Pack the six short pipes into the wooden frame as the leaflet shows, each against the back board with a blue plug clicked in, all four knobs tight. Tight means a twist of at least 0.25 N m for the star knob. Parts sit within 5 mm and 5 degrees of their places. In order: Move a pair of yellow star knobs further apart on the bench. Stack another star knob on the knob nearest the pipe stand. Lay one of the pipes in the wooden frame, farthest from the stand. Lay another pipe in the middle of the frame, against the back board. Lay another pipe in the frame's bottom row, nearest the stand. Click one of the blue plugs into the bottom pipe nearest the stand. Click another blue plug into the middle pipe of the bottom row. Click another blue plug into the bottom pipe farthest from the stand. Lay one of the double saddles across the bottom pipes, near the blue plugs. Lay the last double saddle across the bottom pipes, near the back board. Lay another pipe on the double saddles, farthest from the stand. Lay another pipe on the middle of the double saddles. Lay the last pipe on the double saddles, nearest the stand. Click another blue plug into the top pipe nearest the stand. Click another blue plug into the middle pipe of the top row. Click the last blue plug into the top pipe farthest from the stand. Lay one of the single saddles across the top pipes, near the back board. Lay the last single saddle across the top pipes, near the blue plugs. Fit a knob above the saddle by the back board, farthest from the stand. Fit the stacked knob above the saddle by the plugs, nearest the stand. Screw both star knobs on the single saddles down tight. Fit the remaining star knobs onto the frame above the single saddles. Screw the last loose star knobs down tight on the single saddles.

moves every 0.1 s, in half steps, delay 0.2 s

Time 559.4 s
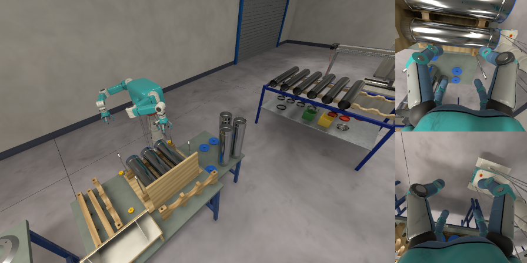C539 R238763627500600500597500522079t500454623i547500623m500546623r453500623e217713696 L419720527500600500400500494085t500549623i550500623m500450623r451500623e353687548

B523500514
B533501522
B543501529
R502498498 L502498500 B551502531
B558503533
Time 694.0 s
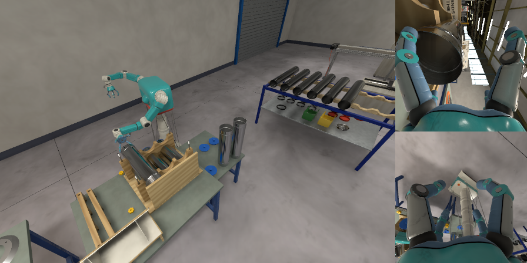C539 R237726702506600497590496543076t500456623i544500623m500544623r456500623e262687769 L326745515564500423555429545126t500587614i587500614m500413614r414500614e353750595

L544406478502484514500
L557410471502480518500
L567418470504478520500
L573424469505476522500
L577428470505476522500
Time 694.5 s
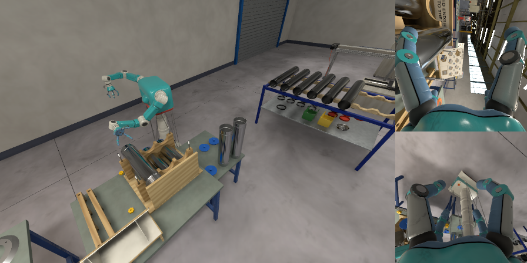C539 R237726702506600497590496543076t500456623i544500623m500544623r456500623e262687769 L339720509574512434557435551126t500587614i587500614m500413614r414500614e348743589

L581434472505476524500
L583438474505476524500
L586438475505476524500
L590440477505476524500e488442453
L592446480505476524500e489438457
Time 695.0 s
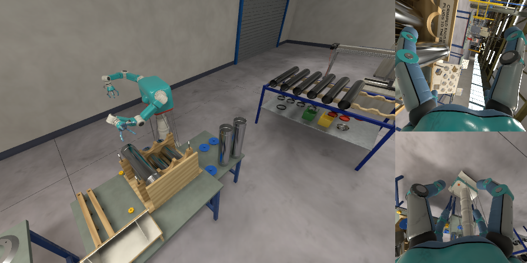C539 R237726702506600497590496543076t500456623i544500623m500544623r456500623e262687769 L359705502582530451557444561126t500587614i587500614m500413614r414500614e345731574

L595448484503476526500e502440449
L597452486503476526500e502430451
L599456486505478524500e506428453
L599458490505478524500e518428447
L602460493503478526500e528430446
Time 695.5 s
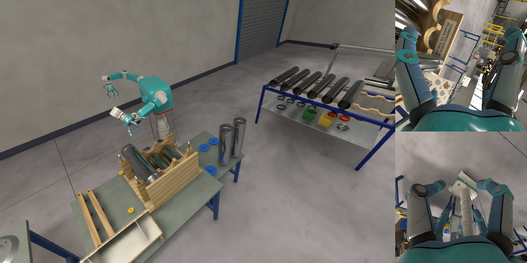C539 R237726702505600497590496542076t500456623i544500623m500544623r456500623e262687769 L387690496580554474553456572126t500587614i587500614m500413614r414500614e345712561

L602466497503480526500e527422454
L605470499503480526500e537426455
L605474503503480524500e548428452
L607480505503482524500e559440452
L608484507501482524500e565440458
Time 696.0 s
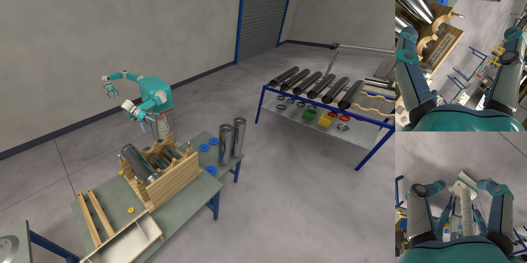C539 R237726702506600497590496543076t500456623i544500623m500544623r456500623e262687769 L415682496568573491547466581126t500587614i587500614m500413614r414500614e355691547

L608488511499482526500e566428466
L609496515501482524500e566430476
L607500517501484522500e577444474
L605506517499484522500e588456475
L605514519499484522500
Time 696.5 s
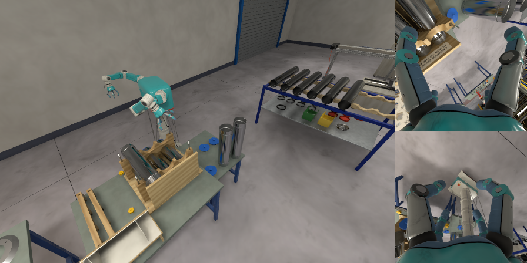C539 R237726702506600497590496543076t500456623i544500623m500544623r456500623e262687769 L442680498551586502541474588126t500587614i587500614m500413614r414500614e374674538

L603522521499486522500
L602526524498486520500
L598532526498486518500
L594540529496486519500
L593546531496486517500
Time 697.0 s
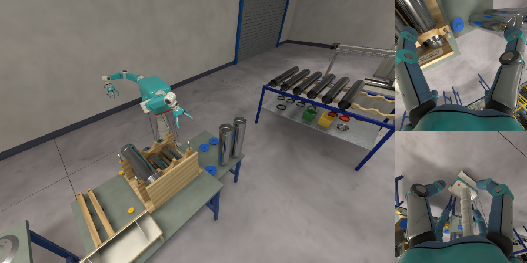C539 R237726702506600497590496543076t500456623i544500623m500544623r456500623e262687769 L470686504531595507532482593126t500587614i587500614m500413614r414500614e401666534

L589550531496486515500
L585554532496488515500
L581558532498488512500
L579562535497488510500
L575564537495488511500
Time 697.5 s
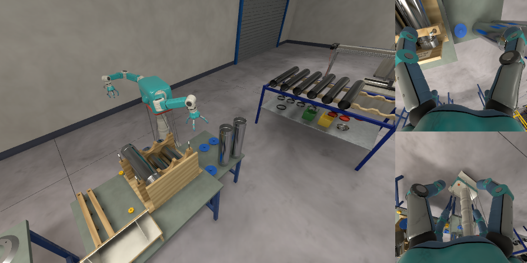C539 R237726702506600497590496543076t500456623i544500623m500544623r456500623e262687769 L494701513515599507522490597126t500587614i587500614m500413614r414500614e425667538

L571568539493488511500
L567570540493488509500
L563572538493488509500
L557572537495490507500
L549564534495492505500
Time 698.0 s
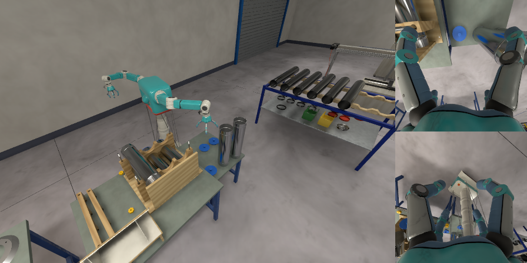C539 R237726702506600497590496543076t500456623i544500623m500544623r456500623e262687769 L516722524503600503510497599126t500587614i587500614m500413614r414500614e446669548

L536548528494494503500
L518524514
L504506503
hold
hold
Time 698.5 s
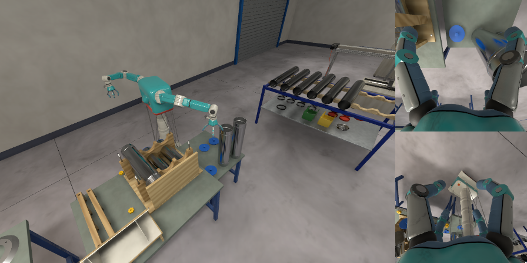C539 R237726702505600497590496543076t500456623i544500623m500544623r456500623e262687769 L524733530500600500505500600126t500587614i587500614m500413614r414500614e456671555

hold
hold
L502496500
hold
hold
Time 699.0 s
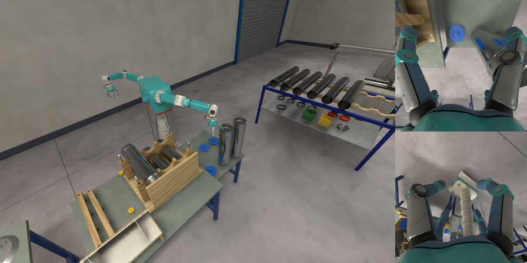C539 R237726702505600497590496543076t500456623i544500623m500544623r456500623e262687769 L524733530501600500505500600126t500587614i587500614m500413614r414500614e456671555

hold
B498500493
B492500478
L502498500 B486500459
R507496507 L504500501 B482500447
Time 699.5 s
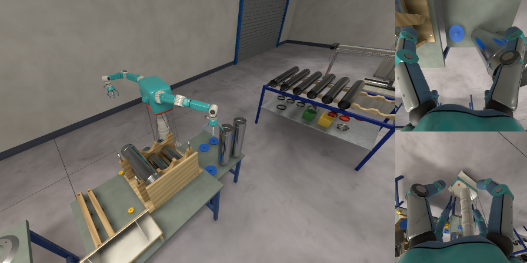C539 R239726706506600497591496540076t500456623i544500623m500544623r456500623e266687773 L521733527501600500508500600126t500587614i587500614m500413614r414500614e455671554

L500500500 B481499443
B483498445
B489498457
L502498500 B494498476
R498498496 L500498500 B488498499
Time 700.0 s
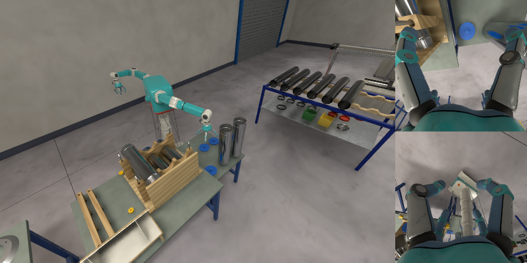C539 R254726731505600496597496525076t500456623i544500623m500544623r456500623e291687792 L505733509500600500523500597126t500587614i587500614m500413614r414500614e443671546

R498498496 L502498502 B474497519
L515500508500498502500 B461498530
R515490506 L517500510 B454500533
B454501540
B460501540
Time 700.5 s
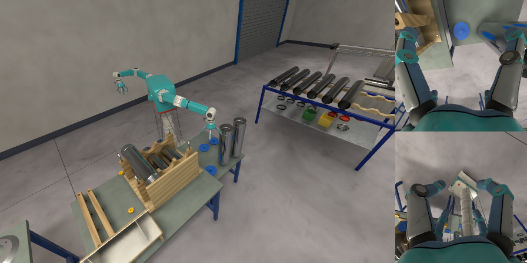C539 R265725729505600496594497533076t500456623i544500623m500544623r456500623e296687792 L533733528500600500515500599126t500587614i587500614m500413614r414500614e468672560

B472500528
R496500502 B487500513
R494502501 L492496497
R491502495
hold
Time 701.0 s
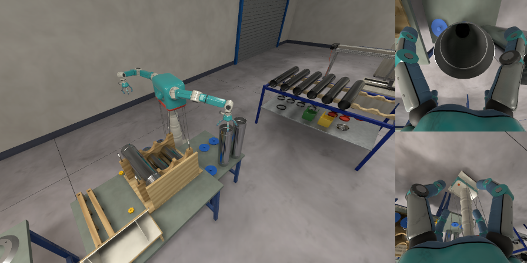C539 R273725723505600497591497541076t500456623i544500623m500544623r456500623e298687789 L557733545500600500507500600126t500587614i587500614m500413614r414500614e489672572

hold
hold
hold
hold
L502498500
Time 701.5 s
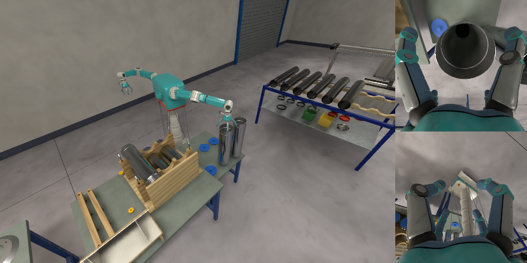C539 R272726722505600497591496541076t500456623i544500623m500544623r456500623e298687789 L556733545500600500507500600126t500587614i587500614m500413614r414500614e489672572

hold
L500502504 B500500500
L502520514
L505540524500498500500
L504552518
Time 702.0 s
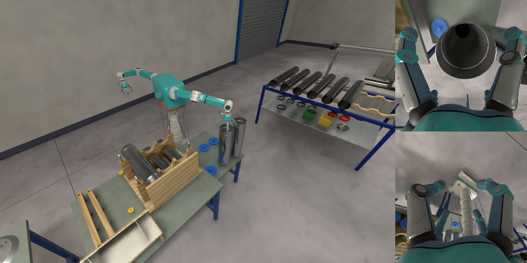C539 R272726722505600497591496541076t500456623i544500623m500544623r456500623e298687789 L556734545500600500507500600126t500587614i587500614m500413614r414500614e489672572

L501548506
L500528500
hold
hold
hold
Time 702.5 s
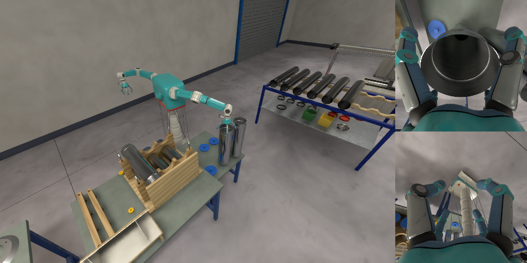C539 R272726722505600497591496541076t500456623i544500623m500544623r456500623e298687789 L557745548500600500506500600126t500587614i587500614m500413614r414500614e491674573

Lt500496503i496500503m500503503r503500503
Lt500488508i489500508m500511508r511500508
Lt500488508i488500508m500512508r512500508
Lt500488506i487500507m500514507r514500507
Lt500490502i485500503m500515503r515500503
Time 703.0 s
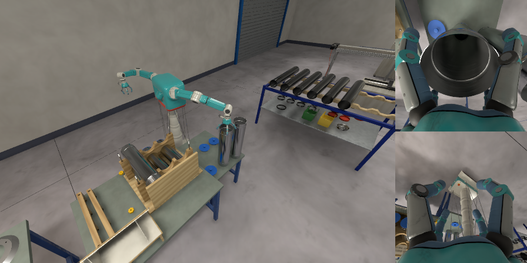C539 R272726722505600497591496541076t500456623i544500623m500544623r456500623e298687789 L557745548500600500506500600126t500577621i579500620m500421620r421500620e491674573

Lt500492501i489500502r513500502
Lt500498500i495500502m500505502r507500502
Lt500492503i479500506m500520506r523500505
Lt500479504i459500505m500539505r541500503
Lt500474504i452500503m500547503r547500501
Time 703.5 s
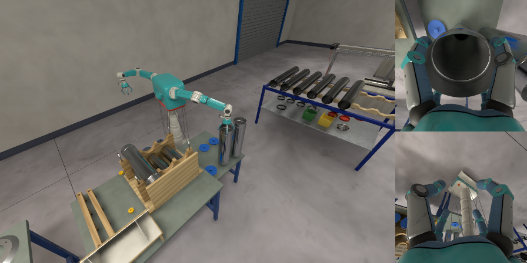C539 R272726722505600497591496541076t500456623i544500623m500544623r456500623e298687789 L557745548500600500506500600126t500569623i571500622m500430622r432500623e491674573

hold
hold
Li455500502
hold
hold
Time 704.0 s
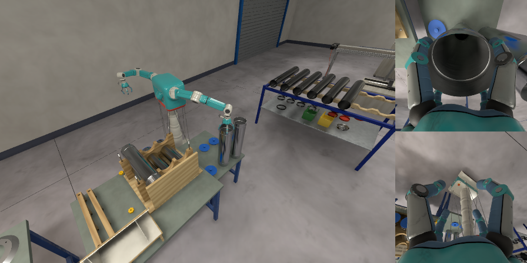C539 R272726722505600497591496541076t500456623i544500623m500544623r456500623e298687789 L557745548500600500505500600122t500568624i568500623m500432624r434500624e491674573

hold
hold
hold
L500474502
L498448502
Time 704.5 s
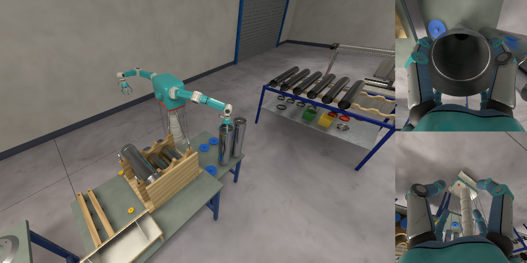C539 R272726722505600497591496541076t500456623i544500623m500544623r456500623e298687789 L557745548500600500505500600122t500568624i568500623m500432624r434500624e491674573

L486430502505502495500
L466422504509506491500
L439428510511510489500
L417438514510512487500i455501502m501544502r546501500
L410440521506512485500t500474503i455501502m501544502r546501500
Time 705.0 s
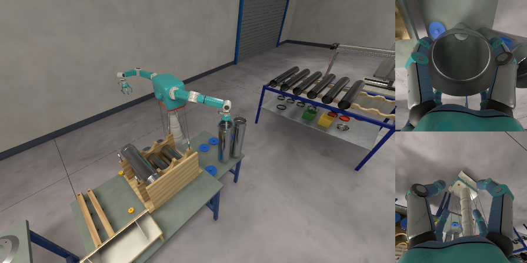C539 R273725722505600497591496541076t500456623i544500623m500544623r456500623e298687789 L549729549506600505510495599122t500568624i568500624m500432624r434500624e476669562

L412436525504512487500i455501502m501544502r546501500
L415436527503512490500i455502502m501544502r546502500
L415438527501510490500i455502502m501544502r546502500
L415436527499510492500i455502502m501544502r546502500
L415436527497512492500i455502502m501544502r546502500
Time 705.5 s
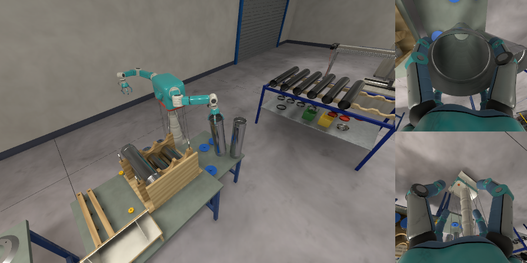C539 R273725722505600497591496541076t500456623i544500623m500544623r456500623e298687789 L525714555518598505520491598122t500568623i568500623m500432624r434500624e444668551

L416436524497512492500i455502502m501544502r546502500
L416436524499512494500i455502502m501544502r546502500
L416438524499512494500i455502502m501544502r546502500
L414438523497512494500i455502502m501544502r546502500
L414438523497514494500t500475504i455502502m501544502r546502500
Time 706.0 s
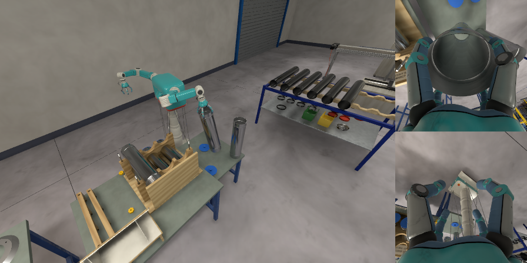C539 R272725722505600497591496541076t500456623i544500623m500544623r456500623e298687789 L504700560523597500530493595122t500568623i568500623m500432624r434500624e420666553

L416438523499514494500i455502502m502544502r546502500
L416438523499516494500i455502502m502544502r546502500
L414438523499516494500i455502502m502544502r545502500e416480551
L414438525499516494500t500474503i455502502m502543502r545502500e415478559
L414438525499518492500i455503502m502543502r545503500e416476571
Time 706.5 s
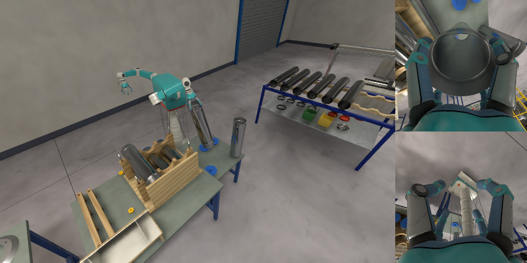C539 R272726722505600497591496541076t500456623i544500623m500544623r456500623e298687789 L477683566526596493545494589122t500568624i568500623m500432624r434500624e398663563

L416440524499520492500i455503502m502543502r545503500e417478581
L416440523499522490500i455503502m502543502r545503500e424488584
L414442521499524490500i455503502m502544502r546503500e423492596
L411444517499526488500t500474504i455503502m502543502r545503500e433500595
L408450509499530488500i455503502m502543502r545503500e440508598
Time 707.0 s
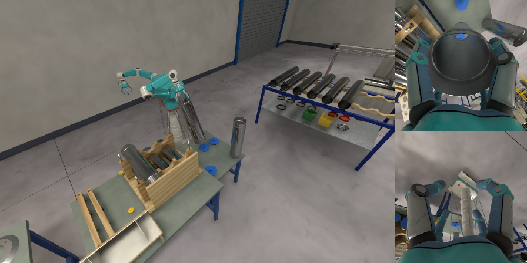C539 R272726722505600497591496541076t500456623i544500623m500544623r456500623e298687789 L452669572530595487561492579122t500568623i568500623m500432624r434500624e377658585

L407456499496532486500i455503502m502543502r545503500e448514599
L410466487496534486500i455503502m502543502r545503500e459528574
L412476477494534487500i455503502m502543502r545503500e472546532
L414486460492534487500i455503502m502543502r545503500e479556509
L415490450492534487500i455503502m503543502r545503500e482554504
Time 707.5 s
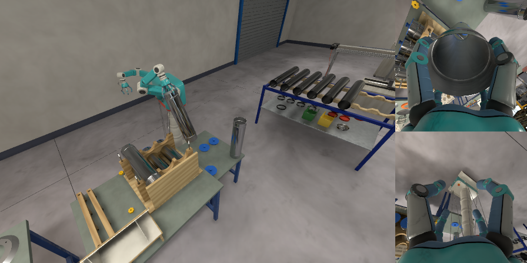C539 R272726722505600497591496541076t500456623i544500623m500544623r456500623e298687789 L427660571533591476581486557122t500568624i569500623m500432624r434500624e365664605

L416494444492530487500i455503502m503543502r545503500
L418496442490526485500i455504502m503543502r545503500
L420498439490522483500i455504502m503543502r545504500
L418500440490520481500i455504502m503543502r545504500
L414498444491520479500i455504502m503543502r545504500e497544490
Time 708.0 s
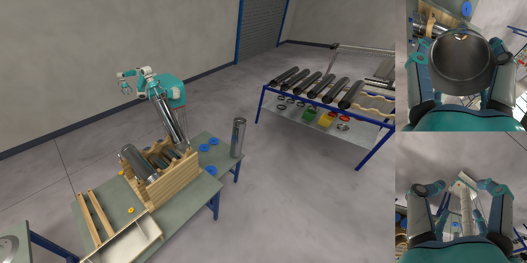C539 R272726722505600497591496541076t500456623i544500623m500544623r456500623e298687789 L403660555534586463592478534122t500568624i569500623m500432624r434500624e361675606

L411496451491520477500i455504502m503543502r545504500
L408496459491518477500i455504502m503543502r545504500
L407496463491518479500i455504502m503543502r545504500
L409498467493518479500t501473503i455504502m503543502r545504500e499502506
L419502464493516479500t501473503i455504502m503543502r544504500e499492506
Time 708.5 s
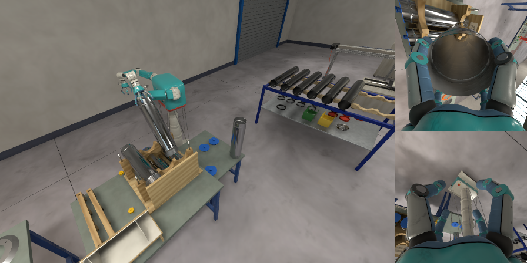C539 R272726722505600497591496541076t500456623i544500623m500544623r456500623e298687789 L377662541541579454591462517122t500567624i569500623m500432624r434500624e361680605

L458506455494512481500t501473503i455504502m503543502r544504500e502496498
L502510447492508485500t501474503i455504502m503543502r544504500e501502496
L534510445488502487500t501474503i455504502m503544502r544504500e501510488
L543504454t501474503i455504502m504544502r544504500
L531500474t501474503i455504502m504544502r544504500
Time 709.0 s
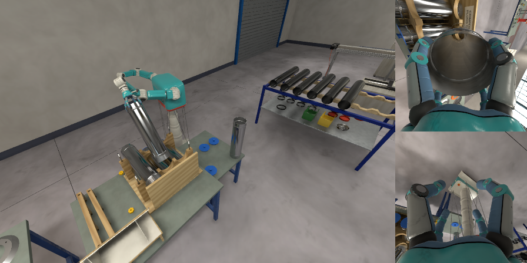C539 R272726722506600497591496541076t500456623i544500623m500544623r456500623e298687789 L367666530545573450587452508122t500567624i569500623m500432623r434500624e362679603

Lt501474503i455504502m504544502r544504500
Lt501474503i455504502m504544502r544504500
L503490506491500493500t501474503i455504502m504544502r544503500
L502490504489500491500t501474503i455503502m504544502r544503500
Lt501474503i455503502m504544502r544503500
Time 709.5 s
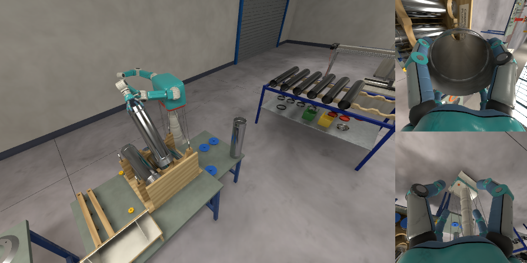C539 R272726722506600497591496541076t500456623i544500623m500544623r456500623e298687789 L372668524546572449587451509122t500567624i569500623m500432623r434500624e362680601

L500492504491500493500t501474503i455503502m504544502r544503500
Lt501474503i455503502m504544502r544503500
L502496502493500493500t501474503i455503502m504544502r543503500
L506520497491500491500t501474503i455503502m504544502r543503500
L507548491489500489500t501474503i455503502m504544502r543503500
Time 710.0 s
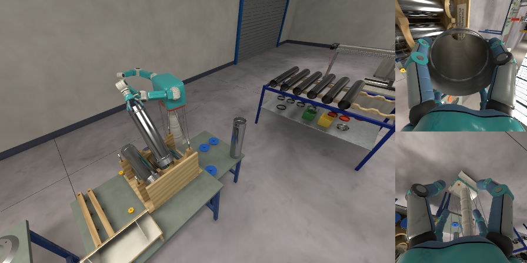C539 R272726722505600497591496541076t500456623i544500623m500544623r456500623e298687789 L372668524547570447586450510122t500567624i569500623m500432623r434500624e362681602

L503560492489500489500t501473503i455503502m505543502r543503500
L501560496489500491500t501473503i455503502m505544502r543503500
L500558504489498491500t501473503i455503502m505543502r543503500
L497556510489498491500t501474503i455503502m505544502r543503500e503570508
L485564524484500488500t501474503i455503502m505544502r543503500e511596509
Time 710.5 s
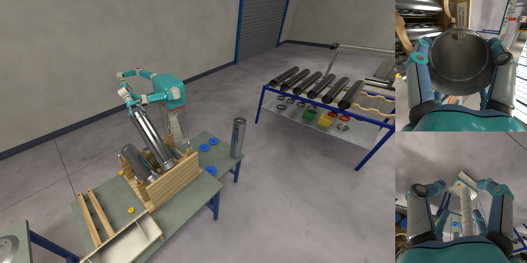C539 R272726722505600497591496541076t500456623i544500623m500544623r456500623e298687789 L372685522550566444584447513121t500567624i569500623m500432623r434500624e361697605

L472578536482500484500t501474503i455503502m505543502r543503500e522616513
L466588538482500482500t501474503i455503502m505543502r543503500e534620514
L466590538480500482500t501474503i455503502m505543502r543503501e539606519
L470592538480500482500t501474503i455503502m505543502r543503501e542594515
L472592536482500484500t501473503i455503502m505543502r543503501e546584512
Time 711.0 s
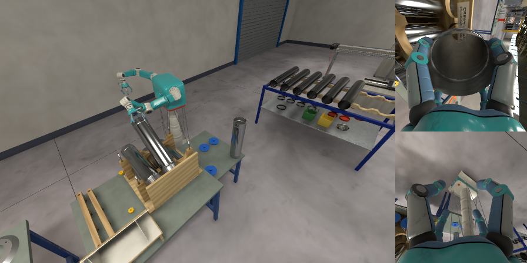C539 R272726722505600497591496541076t500456623i544500623m500544623r456500623e298687789 L366705529557552437577440520122t500567624i569500623m500432624r434500624e368726609

L477596529482500484500t501473503i455503502m505543502r543503501e544572515
L481598525482500482500t501474503i454503502m505543502r543503501e542560515
L482598520482502482500t501474503i454503502m505543502r543503501e540550513
L488600516482502482500t501474503i455503502m505543502r543503501e533540510
L493602509480500484500t501473503i455503502m505543502r543503501e527530505
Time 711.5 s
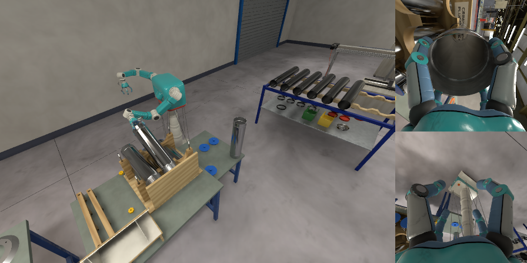C539 R272726722505600497591496541076t500456623i544500623m500544623r456500623e298687789 L359732537564529429566432532122t500567624i568500623m500432624r434500624e381745614

L495600507480500484500t501473503i455503502m505543502r542503501e516518502
L498590502484500484500t501473503i454503502m505543502r542503501
L502576498486502488500t501473503i454503502m506543502r542503501
L507554493489502491500t501473503i455503502m506543502r542503501
L511536489493500493500t501474503i455503502m506543502r542503501
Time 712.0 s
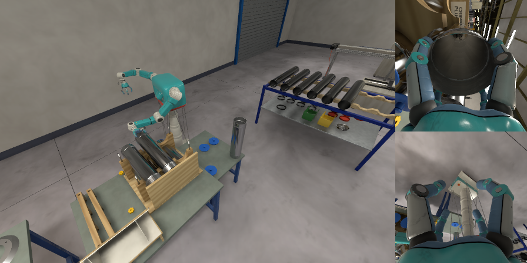C539 R272726722505600497591496541076t500456623i544500623m500544623r456500623e298687789 L357761539567502426554429546122t500567624i569500623m500432624r434500624e385749612

L514518484t501474503i455503502m506543502r542503501
L518506484498502500500t501473503i454503502m506543502r542503501
L515498488t501472503i453503501m506543502r542503501
Lt501473503i453503501m506543502r542503501
Lt501473503i455503502m506543502r542503501
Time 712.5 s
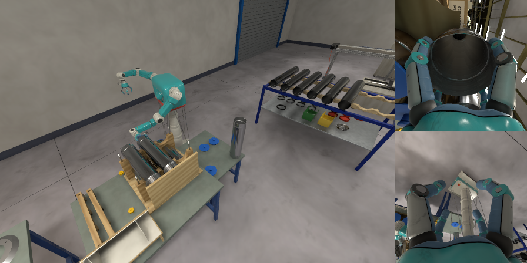C539 R272726723506600497591496541076t500456623i544500623m500544623r456500623e298687789 L359767537567497426551429549122t500567624i569500623m500432624r434500624e386749609

Lt501473503i455503502m506543502r542503501
L515498490505500505500t501480504i466502504m503532504r532502503
L513498490t500493502i489501503m501511503r511501503
L511498493t500501500i501500500m500499500r499500500
L509498495t500502500i502500500m500498500r499500500
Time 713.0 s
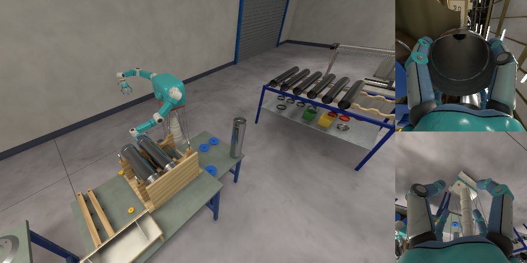C539 R272726723506600497591496541076t500456623i544500623m500544623r456500623e298687789 L359767537567498426552429549122t500567624i568500624m500432624r433500624e385749609

L506498497t500502500i502500500m500498500r498500500
L502498502t500503500i502500500m500498500r498500500
L500496504t500513494i511500495m500490495r488500495
L493496511t500519488i517500489m500484489r482500489
L486496518t500513491i512500492
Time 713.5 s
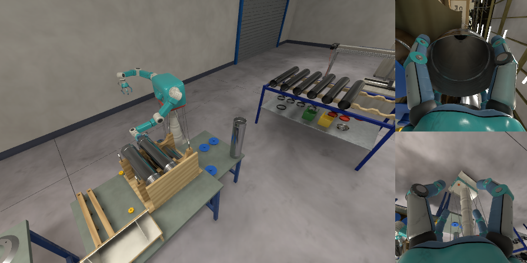C539 R272726722505600497591496541076t500456623i544500623m500544623r456500623e298687789 L359767536567499426552430548126t500573623i574500622m500425622r428500623e386749609

L483496522t500505496m500494495r493500494
L483494522500502500500i501500499m500499500r499500499
L490468513500506500500t500499501
L497438506500510500500m500501501
L501418506
